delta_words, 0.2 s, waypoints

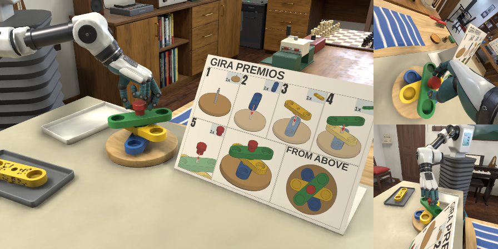R -128 409 947, -1 100 -1, 100 1 0, 43, tips 15 18 125, 24 76 126, 6 76 125, -10 40 65, -22 40 58. Base. Camera 544, 0 44 90, 100 0 0

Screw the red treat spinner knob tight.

R up 1 near 1 tipaway 1 ccw 21 close 1t500500500i500500500m500500500r500500501l500500501 B500500500
